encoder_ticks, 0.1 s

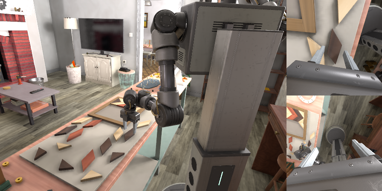R joints 128 6 -85 127 -71 35 -141, 315 -25 550, 0 0 -100, 0 -100 0, 110. L joints -26 -5 21 118 63 -95 -123, 158 400 51, 0 0 -100, -63 -78 0, 60. Torso joints 901. Base. Camera -700 415 621, 92 -9 -38, -9 -100 4
3510,2115,1086,3492,1237,2449,443,110,1757,1987,2290,3394,2762,966,645,60,901,0,0,2048

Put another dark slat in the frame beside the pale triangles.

3509,2115,1085,3492,1237,2449,443,110,1792,1955,2332,3358,2791,992,562,60,901,0,0,2048
